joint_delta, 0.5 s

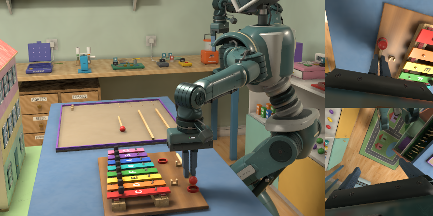R joints 138 59 -110 121 -59 97 -121, 340 -241 228, 0 0 -100, 0 100 0, 110. L joints 85 129 -96 50 -79 86 54, -92 773 44, 3 -3 -100, 71 70 0, 7. Torso joints 249. Base. Camera -626 1671 505, 55 -80 -26, -83 -56 -2

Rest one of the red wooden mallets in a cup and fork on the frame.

L517500477501499485500493 B500500500
